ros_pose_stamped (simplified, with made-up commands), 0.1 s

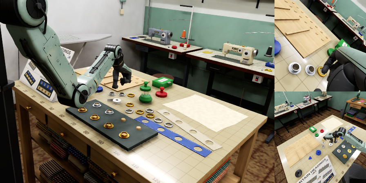R 191 657 79, -1 -1 -100, 26 97 -2, 27, tips 22 25 129, 22 88 130, 8 52 89, -13 48 80. Base. Camera 540 -622 595, -18 91 -37, 97 22 7
pose: {position: {x: 0.1913, y: 0.6568, z: 0.0790}, orientation: {x: -0.129, y: -0.992, z: 0.007, w: 0.002}}
gripper: {position: 0.0266}
thumb: {thumb_x: 0.0224, thumb_y: 0.0245, thumb_z: 0.1289}
index: {index_x: 0.0222, index_y: 0.0884, index_z: 0.1301}
middle: {middle_x: 0.0082, middle_y: 0.0521, middle_z: 0.0893}
ring: {ring_x: -0.0133, ring_y: 0.0484, ring_z: 0.0796}
base: {forward: 0.0000, left: 0.0000, turn_left: 0.000}

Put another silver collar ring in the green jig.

pose: {position: {x: 0.1886, y: 0.6996, z: 0.0618}, orientation: {x: -0.131, y: -0.991, z: -0.001, w: 0.001}}
gripper: {position: 0.0265}
thumb: {thumb_x: 0.0225, thumb_y: 0.0245, thumb_z: 0.1289}
index: {index_x: 0.0220, index_y: 0.0878, index_z: 0.1301}
middle: {middle_x: 0.0083, middle_y: 0.0520, middle_z: 0.0886}
ring: {ring_x: -0.0133, ring_y: 0.0484, ring_z: 0.0797}
base: {forward: -0.0001, left: 0.0000, turn_left: 0.000}
